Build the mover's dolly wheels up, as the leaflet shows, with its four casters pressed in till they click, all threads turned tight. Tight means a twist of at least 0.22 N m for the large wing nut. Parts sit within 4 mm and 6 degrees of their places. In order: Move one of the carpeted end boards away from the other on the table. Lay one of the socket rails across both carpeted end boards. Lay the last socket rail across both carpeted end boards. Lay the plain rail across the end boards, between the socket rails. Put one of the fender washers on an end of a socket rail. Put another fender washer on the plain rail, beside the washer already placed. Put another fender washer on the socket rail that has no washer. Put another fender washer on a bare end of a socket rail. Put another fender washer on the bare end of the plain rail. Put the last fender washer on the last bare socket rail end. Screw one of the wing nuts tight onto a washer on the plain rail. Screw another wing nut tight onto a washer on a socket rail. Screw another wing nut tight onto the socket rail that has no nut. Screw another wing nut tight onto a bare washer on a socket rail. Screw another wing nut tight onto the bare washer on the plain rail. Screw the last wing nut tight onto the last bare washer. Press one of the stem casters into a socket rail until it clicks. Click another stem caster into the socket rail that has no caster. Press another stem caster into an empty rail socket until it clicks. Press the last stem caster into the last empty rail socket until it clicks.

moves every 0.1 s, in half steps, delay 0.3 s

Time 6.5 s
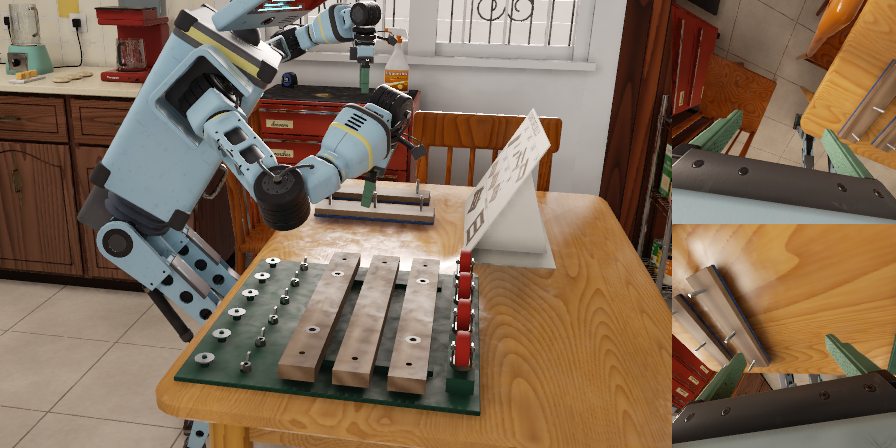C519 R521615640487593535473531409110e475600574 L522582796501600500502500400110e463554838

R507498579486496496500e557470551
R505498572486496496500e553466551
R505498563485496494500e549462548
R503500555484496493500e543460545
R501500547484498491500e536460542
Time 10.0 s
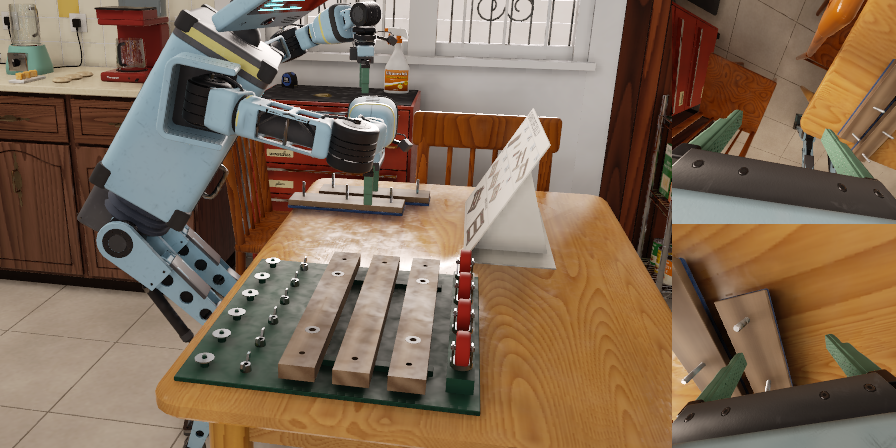C519 R522634684500600500482499402110e509582609 L522582797501600500502500400110e463554838

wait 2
R500490500
R500478500
R496466502
R490464508500500500460
R478474521500502500460
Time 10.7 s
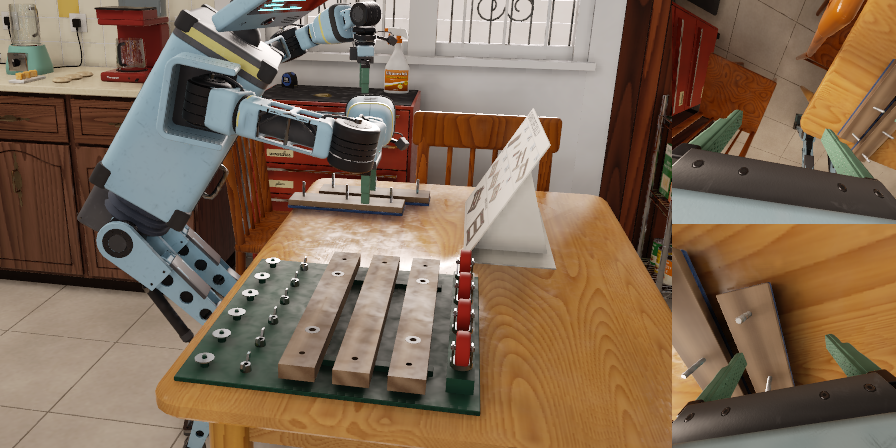C519 R521633685500600499483499401110e509582610 L522582796501600500502500400110e463554838

R462490535501502502460
R452502545501502502460e510500540
R452508545500500500467
R463506536500500500500
R476506522
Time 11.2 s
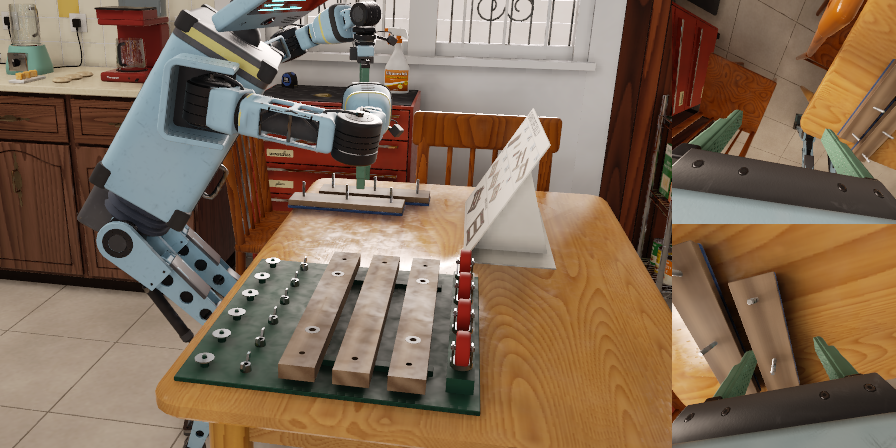C519 R517626690500600500482500402073e511579614 L522582796501600500502500400110e463554838

R490502510
R496500502
hold
R500500500
hold
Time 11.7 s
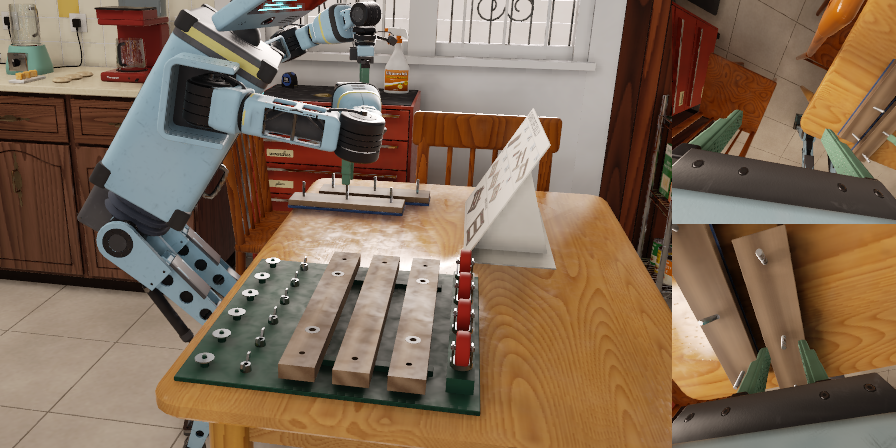C519 R508628698500600499482499402040e513580621 L522582797501600500502500400110e463554838

hold
R500508500
R500516500
R502524499
R502530499
R500534500
R500534500
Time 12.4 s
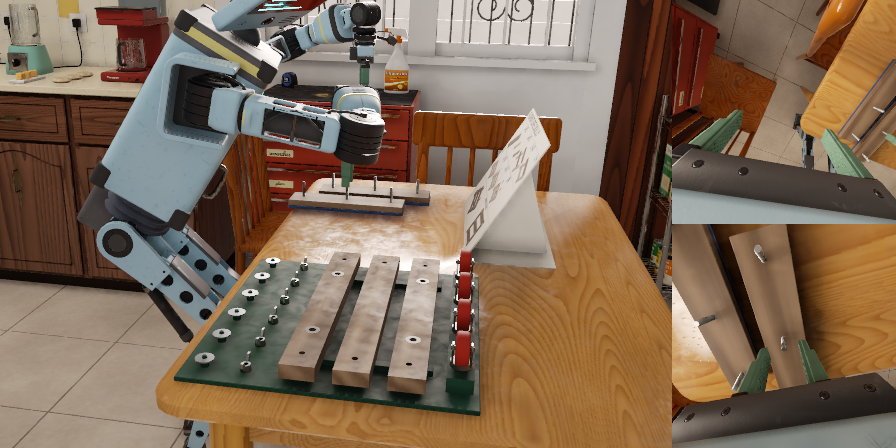C519 R508630698500600500482500402040e512581621 L522582797501600500502500400110e463554838

R500528500
R500520500
R500510500
hold
hold
